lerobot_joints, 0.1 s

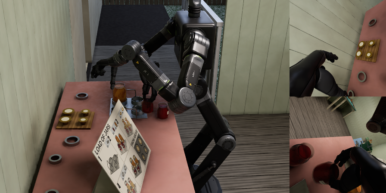R joints 46 12 -76 114 61 -63 -39, 236 148 135, 21 25 -94, -54 84 10, 42, tips 16 18 125, 24 75 125, 6 75 125, -9 41 58, -21 41 52. L joints 27 55 6 115 73 -84 -25, 453 359 330, 33 9 -94, -70 69 -18, 96, tips 15 12 123, 23 -106 124, 6 -106 125, -10 -40 66, -21 -39 60. Torso joints 392. Base. Camera 354 1930 1026, -5 -90 -44, -100 5 1
{"right_j1.pos": 46.1, "right_j2.pos": 12.4, "right_j3.pos": -75.9, "right_j4.pos": 114.5, "right_j5.pos": 60.5, "right_j6.pos": -62.7, "right_j7.pos": -38.9, "right_grip.pos": 44, "right_thumb_x.pos": 15.7, "right_thumb_y.pos": 17.8, "right_thumb_z.pos": 124.6, "right_index_x.pos": 23.8, "right_index_y.pos": 74.8, "right_index_z.pos": 125.3, "right_middle_x.pos": 5.9, "right_middle_y.pos": 74.7, "right_middle_z.pos": 125.4, "right_ring_x.pos": -9.4, "right_ring_y.pos": 40.7, "right_ring_z.pos": 57.5, "right_little_x.pos": -21.4, "right_little_y.pos": 40.6, "right_little_z.pos": 52.0, "left_j1.pos": 27.0, "left_j2.pos": 54.9, "left_j3.pos": 6.1, "left_j4.pos": 114.6, "left_j5.pos": 72.6, "left_j6.pos": -84.0, "left_j7.pos": -24.6, "left_grip.pos": 100, "left_thumb_x.pos": 15.1, "left_thumb_y.pos": 12.2, "left_thumb_z.pos": 123.0, "left_index_x.pos": 23.3, "left_index_y.pos": -105.6, "left_index_z.pos": 124.3, "left_middle_x.pos": 5.9, "left_middle_y.pos": -106.1, "left_middle_z.pos": 125.3, "left_ring_x.pos": -10.1, "left_ring_y.pos": -40.2, "left_ring_z.pos": 66.4, "left_little_x.pos": -21.3, "left_little_y.pos": -39.1, "left_little_z.pos": 60.0, "t1.pos": 392.1, "forward.pos": 0.0, "left.pos": 0.0, "turn_left.pos": 0.0}

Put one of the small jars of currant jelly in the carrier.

{"right_j1.pos": 46.2, "right_j2.pos": 21.7, "right_j3.pos": -73.3, "right_j4.pos": 120.5, "right_j5.pos": 65.0, "right_j6.pos": -62.4, "right_j7.pos": -41.5, "right_grip.pos": 28, "right_thumb_x.pos": 18.1, "right_thumb_y.pos": 57.8, "right_thumb_z.pos": 110.6, "right_index_x.pos": 21.7, "right_index_y.pos": 54.9, "right_index_z.pos": 120.3, "right_middle_x.pos": 5.9, "right_middle_y.pos": 55.1, "right_middle_z.pos": 118.4, "right_ring_x.pos": -10.5, "right_ring_y.pos": 41.6, "right_ring_z.pos": 56.6, "right_little_x.pos": -21.2, "right_little_y.pos": 41.1, "right_little_z.pos": 51.4, "left_j1.pos": 26.9, "left_j2.pos": 55.0, "left_j3.pos": 6.2, "left_j4.pos": 114.5, "left_j5.pos": 72.6, "left_j6.pos": -84.0, "left_j7.pos": -24.7, "left_grip.pos": 100, "left_thumb_x.pos": 15.0, "left_thumb_y.pos": 11.9, "left_thumb_z.pos": 123.1, "left_index_x.pos": 22.6, "left_index_y.pos": -105.6, "left_index_z.pos": 124.3, "left_middle_x.pos": 5.5, "left_middle_y.pos": -106.2, "left_middle_z.pos": 125.3, "left_ring_x.pos": -10.2, "left_ring_y.pos": -40.2, "left_ring_z.pos": 66.7, "left_little_x.pos": -21.1, "left_little_y.pos": -39.1, "left_little_z.pos": 60.0, "t1.pos": 392.1, "forward.pos": 0.0, "left.pos": -0.1, "turn_left.pos": 0.0}
